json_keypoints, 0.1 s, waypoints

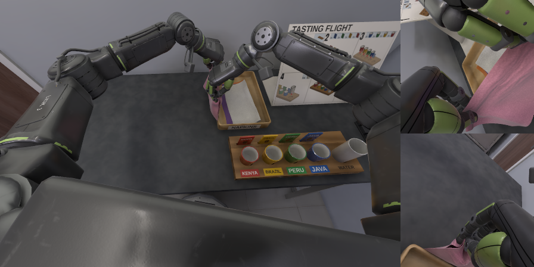R 479 14 130, 1 0 -100, -22 98 0, 0, tips 15 57 117, 24 55 125, 3 55 123, -13 52 122, -28 55 109. L 643 62 129, 44 9 -89, -22 98 -1, 0, tips 16 -43 124, 23 -52 126, 5 -50 125, -13 -47 122, -28 -49 109. Base. Head 10 60. Camera 90 12 539, 49 9 -87, 17 -98 0
{"right": {"points": [478.4, 14.2, 249.6, 481.4, 4.4, 129.7, 477.1, 23.9, 129.6], "thumb": [14.6, 56.9, 117.0], "index": [23.8, 55.5, 124.7], "middle": [2.6, 55.0, 123.0], "ring": [-12.7, 52.3, 121.9], "little": [-27.8, 54.5, 109.4]}, "left": {"points": [590.8, 51.0, 236.8, 641.1, 71.9, 129.4, 645.5, 52.4, 129.6], "thumb": [15.5, -43.0, 124.3], "index": [22.6, -51.9, 126.2], "middle": [5.3, -49.6, 125.2], "ring": [-12.8, -47.0, 121.8], "little": [-27.6, -48.9, 108.8]}, "base": [0.0, 0.0, 0.000], "head": [0.174, 1.048]}

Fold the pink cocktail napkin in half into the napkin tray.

{"right": {"points": [483.3, -18.8, 245.9, 486.3, -29.0, 126.0, 482.1, -9.5, 125.9], "thumb": [20.2, 74.2, 105.2], "index": [19.7, 38.3, 115.8], "middle": [4.9, 48.9, 119.8], "ring": [-12.7, 53.1, 121.9], "little": [-27.7, 54.5, 109.4]}, "left": {"points": [600.4, 23.6, 233.3, 650.4, 44.2, 125.7, 654.6, 24.6, 125.7], "thumb": [21.1, -81.7, 100.5], "index": [18.1, -27.0, 113.2], "middle": [5.0, -37.9, 118.7], "little": [-27.8, -49.5, 109.2]}, "base": [-0.2, 0.7, 0.000], "head": [0.159, 1.043]}
